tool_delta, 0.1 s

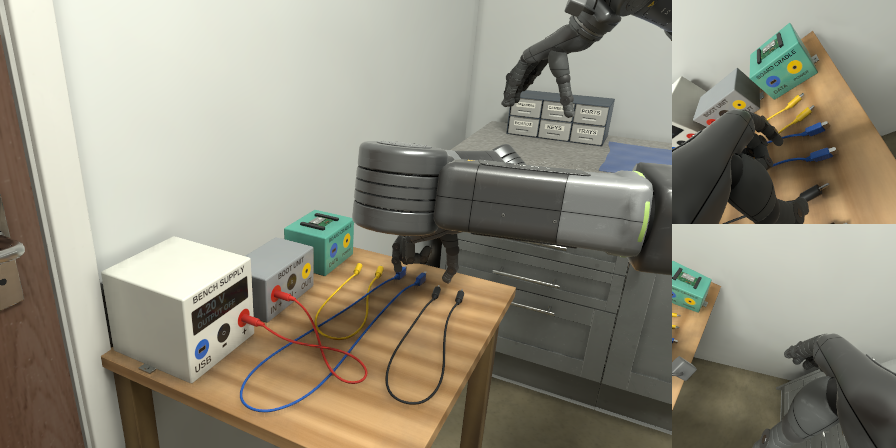R 351 197 1002, 0 100 0, -66 0 75, 96, tips 15 -12 123, 21 106 124, 4 106 125, -13 107 122, -28 104 102. L 153 457 874, -4 100 1, 94 5 -33, 46, tips 15 -5 122, 15 -89 123, 6 -44 74, -10 -40 66, -21 -39 59. Base. Camera 501, 0 39 92, 100 -1 0

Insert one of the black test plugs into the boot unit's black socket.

R500500500500500500500t500500500 L499500514499501500499t500500500i500500500m500500499r500500500l500500500 B500500500
